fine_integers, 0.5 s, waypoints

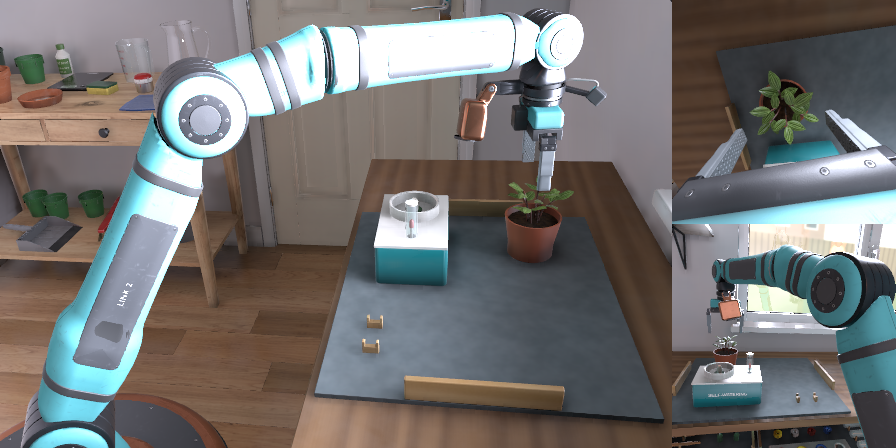R 736 522 180, 1 1 -100, 30 -95 0, 110. Camera 779 -525 633, -33 81 -48, 94 35 -6
73596,52215,17964,-30997,-4708,-252,10983

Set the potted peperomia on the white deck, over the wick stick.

74092,52297,8915,-31077,-4835,-31,10983
